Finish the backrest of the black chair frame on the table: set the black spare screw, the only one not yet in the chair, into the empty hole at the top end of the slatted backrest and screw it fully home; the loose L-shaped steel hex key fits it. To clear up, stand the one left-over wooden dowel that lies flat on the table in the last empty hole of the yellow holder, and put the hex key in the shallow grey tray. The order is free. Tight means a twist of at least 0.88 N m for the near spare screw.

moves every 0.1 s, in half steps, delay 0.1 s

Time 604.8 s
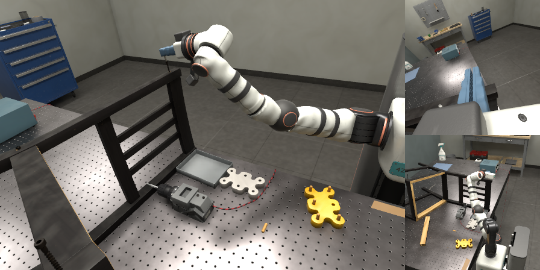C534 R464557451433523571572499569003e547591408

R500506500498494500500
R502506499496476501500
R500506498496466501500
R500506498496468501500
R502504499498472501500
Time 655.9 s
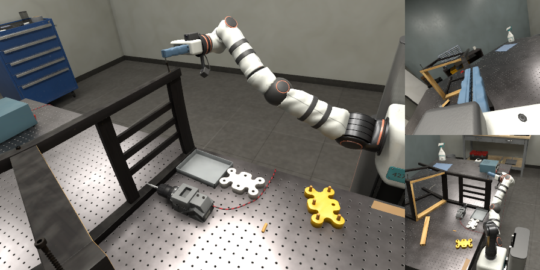C534 R465559450421493439438516577003e549594439

hold
R504500499502502500500
R503500497
R503500495500500500500
R503500497
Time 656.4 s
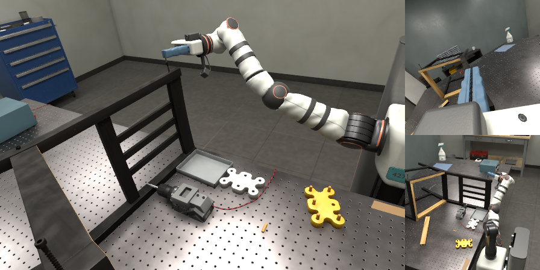C534 R465559449421493439439515578003e548596439

R502502499
R502504499500502500500
R503504497500506500500
R503504497500506500500
R505504497502504499500
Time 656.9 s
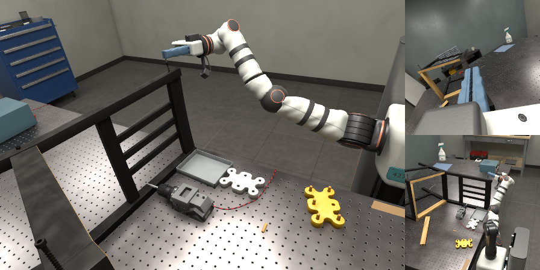C534 R465559450419493442441515579003e546602438

R504504499503504497500
R504504499503504497500
R503504497505504495500
R503502497506504493500
hold
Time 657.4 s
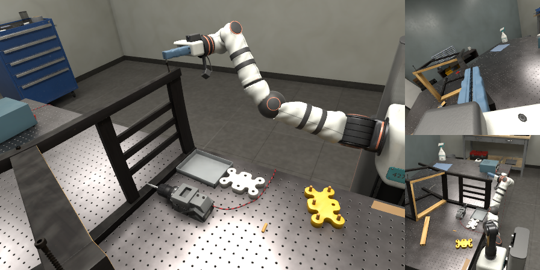C534 R465560450417496444444515582003e546602437

hold
R500504498503500495500
R501504496506502491500
R501506496507504489500
R501506496507506487500
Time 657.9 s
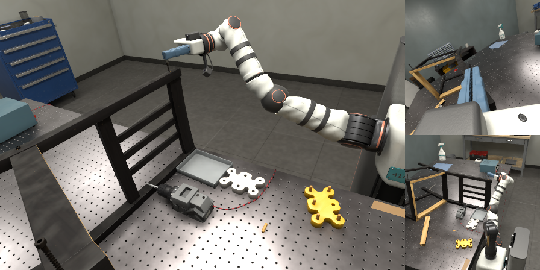C534 R465560449416503446447515583003e548595435

R500506498509516488500
R499506498509530488500
R498508500507544489500
R500506500508554492500
R500506500509562490500
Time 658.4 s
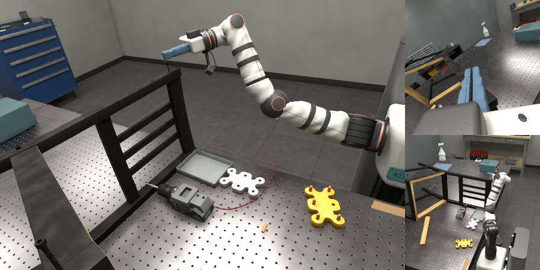C534 R464560449405513471473513595003e543604428

R500508502509572490500
R499508504509582490500
R499508504509586488500
R501508504509582488500
R501508502507566489500
